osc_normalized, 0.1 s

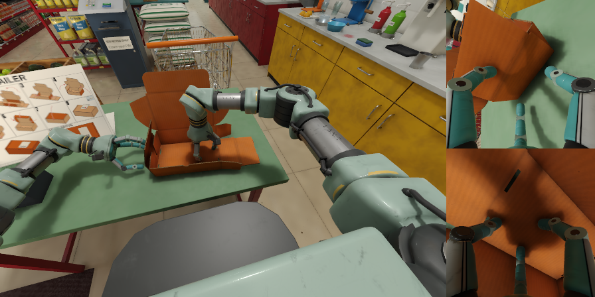R 537 -45 16, 0 0 -100, -4 100 0, 66, tips 0 -44 146, 36 21 145, -33 19 145. L 549 181 57, -11 -92 -39, -84 29 -46, 92, tips 0 54 146, 46 -27 147, -47 -27 146. Base. Camera 97 -17 548, 62 -16 -77, -25 -97 0

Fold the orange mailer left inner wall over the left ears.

[0.000, 0.000, 0.000, 0.000, 0.000, 0.000, -0.01, 0.000, 0.000, 0.000, 0.000, 0.000, 0.000, 0.000, 0.000, 0.000, -0.009, -0.072, 0.011, 0.049, -0.006, 0.000, -0.30, 0.000, 0.000, 0.000, 0.000, 0.000, 0.000, 0.000, 0.000, 0.000, 0.000, 0.000, 0.000]
